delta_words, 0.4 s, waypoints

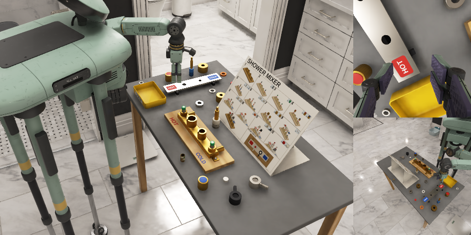R 1 913 1402, 1 100 -1, -7 -1 -100, 56. Base. Camera 1022, 0 64 77, 100 0 0

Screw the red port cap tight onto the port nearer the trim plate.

R left 39 down 21 away 121 ccw 19 open 3 B500500500
